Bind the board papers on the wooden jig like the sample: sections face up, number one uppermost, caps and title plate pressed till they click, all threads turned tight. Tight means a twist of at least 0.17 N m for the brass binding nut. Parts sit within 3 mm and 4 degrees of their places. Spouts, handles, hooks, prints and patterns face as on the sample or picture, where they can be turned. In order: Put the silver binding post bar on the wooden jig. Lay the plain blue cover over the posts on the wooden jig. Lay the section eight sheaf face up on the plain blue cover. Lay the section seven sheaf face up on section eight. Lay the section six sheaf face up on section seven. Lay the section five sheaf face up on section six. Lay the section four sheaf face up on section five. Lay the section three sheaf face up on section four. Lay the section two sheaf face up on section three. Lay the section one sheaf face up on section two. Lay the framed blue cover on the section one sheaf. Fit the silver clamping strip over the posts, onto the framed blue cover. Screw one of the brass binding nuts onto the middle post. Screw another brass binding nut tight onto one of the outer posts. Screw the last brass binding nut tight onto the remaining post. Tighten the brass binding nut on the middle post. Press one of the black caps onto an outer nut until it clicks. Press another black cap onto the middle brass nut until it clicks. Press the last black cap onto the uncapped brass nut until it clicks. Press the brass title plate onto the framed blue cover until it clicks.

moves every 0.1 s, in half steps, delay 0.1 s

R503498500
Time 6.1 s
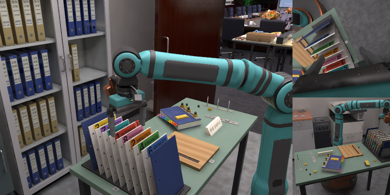C523 R489607437500600500422500437110

E510504
E535512
E567524
E592532
E598534
E580528
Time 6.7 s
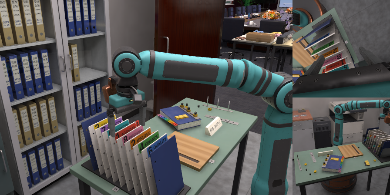C523 R489607437500600500422500437110

hold
hold
hold
hold
hold
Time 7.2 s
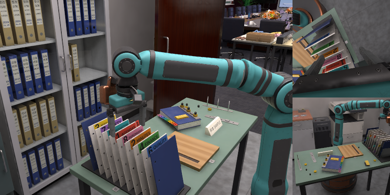C523 R489607437500600500422500437110

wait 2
B499497500
B497486500
B493469500
B490454500
B489447500
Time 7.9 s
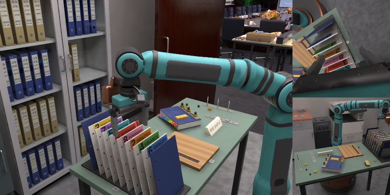C523 R495607440501600500422500437110

B489448501
B491457501
B493471500
hold
hold
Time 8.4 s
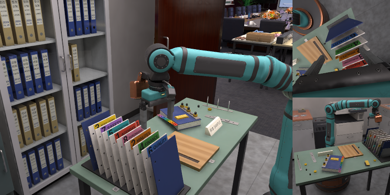C523 R515607450500600500422500437110

R500498497
hold
hold
hold
hold
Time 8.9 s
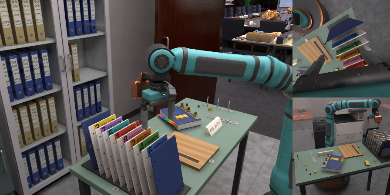C523 R515607449500600500422500437110

hold
R516502521500494500500
R530508545500486500500
R551516580500476500500
R562522603500468500460
R572526617500464500460
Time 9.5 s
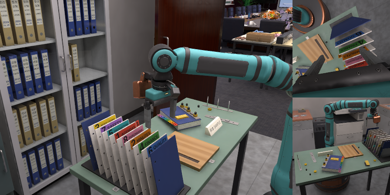C523 R519608457500600500428500431110

R575528623501462501460
R576528626501462501460
R576528626501462502460
R577528627500462500476
R577528626500462500500
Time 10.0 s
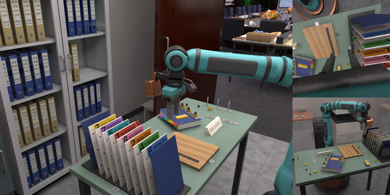C523 R533614481500600499448499415026

R576530627502462499500
R576528627503462501500
R574530627503462501500
R576528627503462501500
R575528627502462499500
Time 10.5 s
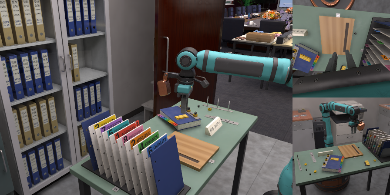C523 R548621506500600499472499404026

R575530627502462499500
R576528627502460500500
R577530628502460500500
R575528627502460500500
R574530627502462500500
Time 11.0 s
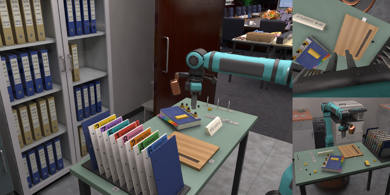C523 R562627532500600499498499400026

R575530627502462498500
R576530627502462498500
R576528628502462498500
R576528628502462500500
R574528627502462500500
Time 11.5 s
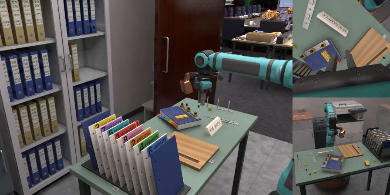C523 R577633557500600499524499403026

R574530629502462499500
R575530629503462499500
R574530628503462499500
R575530629501462498500
R574530627501460498500
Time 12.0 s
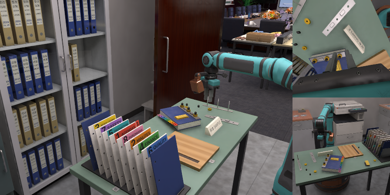C523 R591639582499600499549500413026

R575530628501460498500
R573530628501462498500
R573528628503462500500
R573530627501462498500
R572528625501462499500
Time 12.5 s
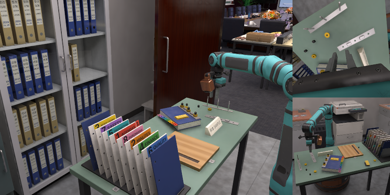C523 R606645607500600499570500429026

R570528622501464499500
R559524602502470499500
R546518578502476499500
R526510547
R513502523
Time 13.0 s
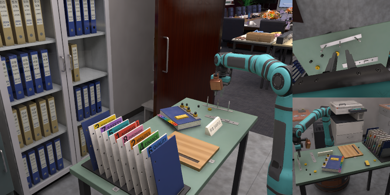C523 R618651628500600499584500446026

hold
hold
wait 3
R498496497
R499494494
hold
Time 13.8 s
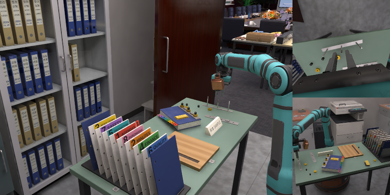C523 R619651630500600500585499447026

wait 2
R499498498
hold
R499500498
R499514494
R497532492
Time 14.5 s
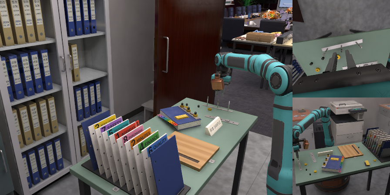C523 R619651630500600500585499447026

R496546490
R499554494
R500552496
R501546497
R501530497
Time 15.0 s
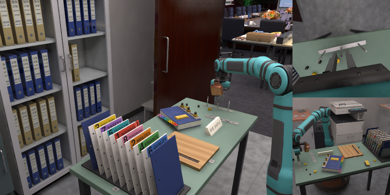C523 R618661629500600500585499447026

hold
hold
R500498496501500502474
hold
hold
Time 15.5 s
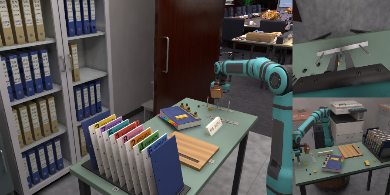C523 R618664629500600500585500447005

hold
R499492498
R498472497
R495444492
R485414472
R474392450498500501500
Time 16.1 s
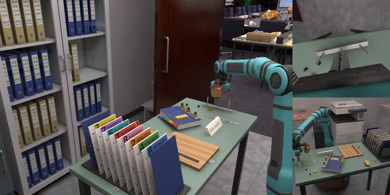C523 R618659628500600500585500447005

R462382432
R456380419497502502500
R448390410497502502500
R445404400495502503500
R437432389495502503500
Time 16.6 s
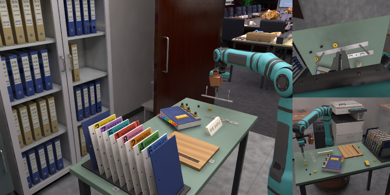C523 R610638615499600498584500446005

R433460379
R427490374498502504500
R427512371498502504500
R427524371496502505500
R426530371495502503500
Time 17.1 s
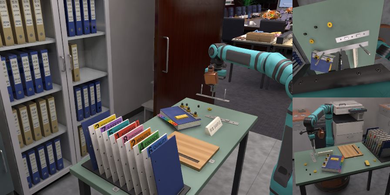C523 R596632591497600497584501445005

R426532371495502503500
R426534372495502503500
R427532371496502505500
R427534371496502505500
R428532370496502505500
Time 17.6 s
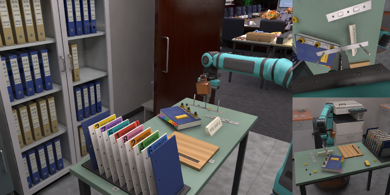C523 R582639566495600494583501444005

R428534370
R428532370495502503500
R428532370
R427532373495504503500
R427532373
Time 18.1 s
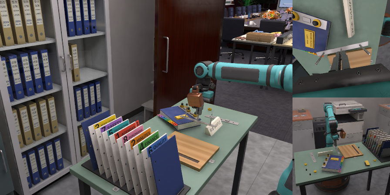C523 R568646541494599492582501443005

R428532372496504505500
R428528370496502505500
R429522369
R426516369495502503500
R427508371495502503500
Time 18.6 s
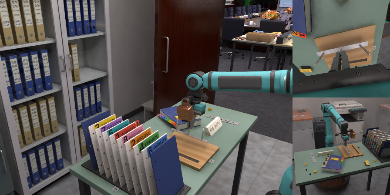C523 R553652516492599491581501441005

R428506377495502503500
R445514402
R461524432497500502500
R482524464497500502500
R493514483
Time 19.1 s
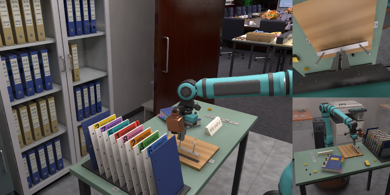C523 R541655496490599489580501440005

hold
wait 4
R503498500
R504498502
hold
hold
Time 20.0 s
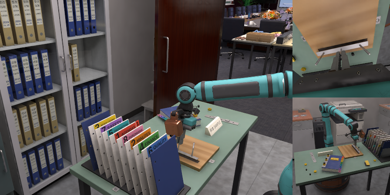C523 R541656495490599488580501440005

hold
hold
R502506499
R502514499
R502518499
R503516498498502501500
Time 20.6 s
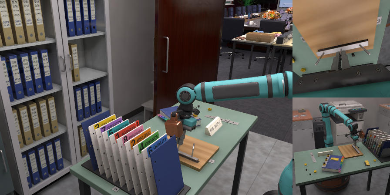C523 R541658495490599488580501440005

R503510498
R505504497
R507500495500500500500
R508498494
R508500497
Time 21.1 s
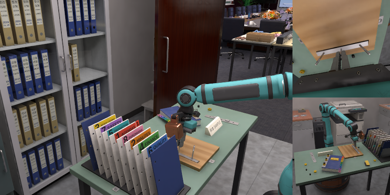C523 R542660495489599488580501439005

R506500498499500498500
R507500503500500497500
R506500505504500495500
R504500502510498490500
R500500497517500486500
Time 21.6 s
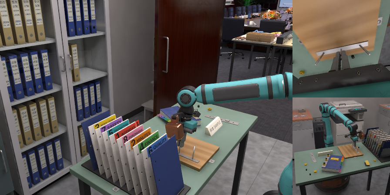C523 R542660495491599489580500440005

R497500492518500484500
R494502492518500487500
R497500492511500492500
hold
hold
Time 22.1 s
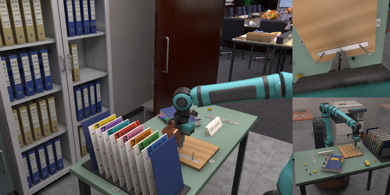C523 R541661494500600500580500440005

R502498499
hold
hold
R502500499500500500515
hold
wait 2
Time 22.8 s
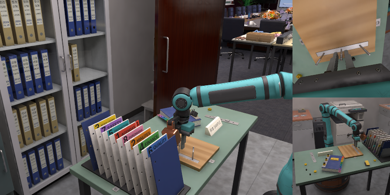C523 R541661494500600500580500440020

R502484499
R503458500
R501434492495500504500
R500424480484502509500
R498432464472504516500
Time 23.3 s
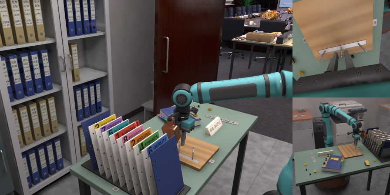C523 R541653493499600497580500439020

R495448454463506520500
R495462446457506522500
R495470444455506523500
R494472442453506524500
R495472442453506524500
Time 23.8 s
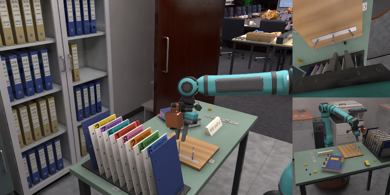C523 R540645483484594471578494437020

R494472443453506524500
R493470444454506525500
R496468445452506526500
R495468446453506527500
R495468446453506526500
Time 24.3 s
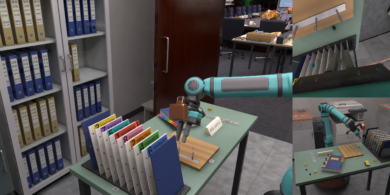C523 R538640472467576444577487437020

R494468447454506525500
R495466447454506524500
R496466447454506524500
R497466448453506523500
R496466449454506524500
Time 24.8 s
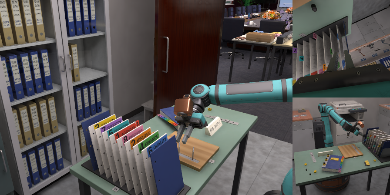C523 R537634462454549426577480439020

R498468455460506522500
R499474464467504518500
R500482475477504512500
R502490486486502507500
hold
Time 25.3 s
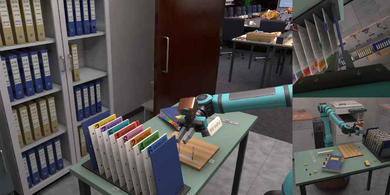C523 R536629455447526419577476442020

hold
hold
hold
R491502482
R481506467
R470512450
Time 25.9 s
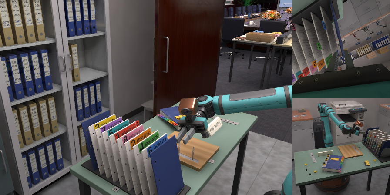C523 R536629454447525419578476442020

R465514444
R465514444
R471512452
R481508467
hold
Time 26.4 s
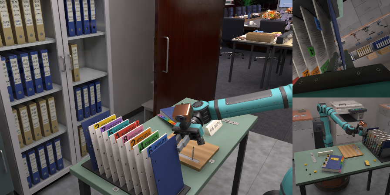C523 R529632444447525419578476442020

hold
R501498497500500500480
hold
hold
hold
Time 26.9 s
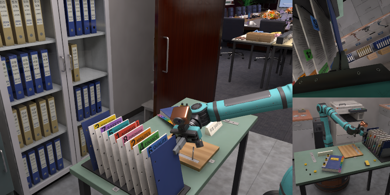C523 R528633443447525419578476442003

R504494503
R510478515
R517460534
R534442563
R550432587
R562426605
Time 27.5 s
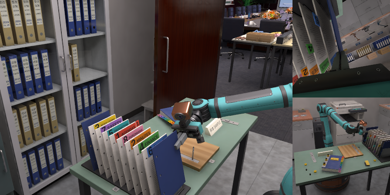C523 R531627449447525419578476442003

R569426611
R568426613
R568428613
R568430616499500498500
R565438615496500493500
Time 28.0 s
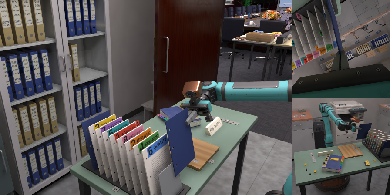C523 R544613471447525419577476442003

R548464603490502480500
R528498587482504469500
R509526570477504460500
R499540559475506457500
R494544553477506456500
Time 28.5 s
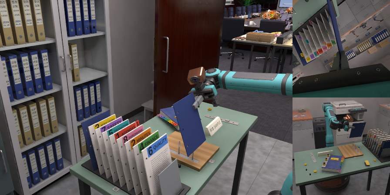C523 R551610490450526418571458443003

R492546549476506454500
R493546549475506454500
R493546550475506455500
R494546550474506455500
R494546550477506456500
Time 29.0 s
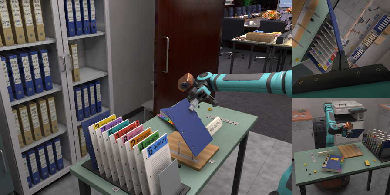C523 R549619500455527415551429450003

R493546551475506454500
R494546551475504455500
R493544549475504454500
R492546550476506456500
R493546551477506455500
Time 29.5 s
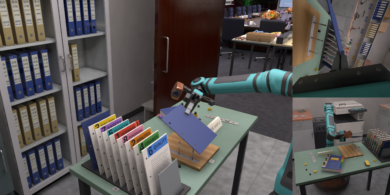C523 R548629510460526412524410463003

R494546549475506456500
R493546549475506456500
R494548546476504457500
R495552536482504466500
R498554523489502479500
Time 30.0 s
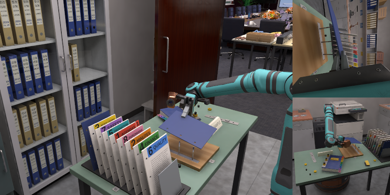C523 R546638520464523410493403478003

R499540510494502490500
R501522503
hold
hold
hold
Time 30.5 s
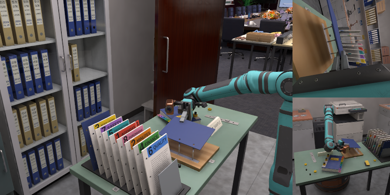C523 R546645522464522409486403482003

R501506496
R499516496502498499500
R499526496505498495500
R499534496508498494500
R499540496509500493500
R500544496510500492500
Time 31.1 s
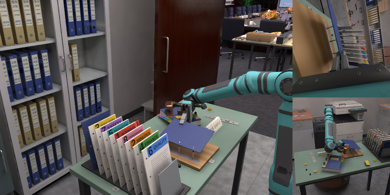C523 R545649522465525410484403479003

R499534497
R501520498
hold
hold
hold
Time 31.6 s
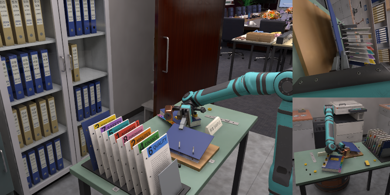C523 R545655522466530411481405475003

R501498498500500500527
hold
hold
hold
R501498498503500499524
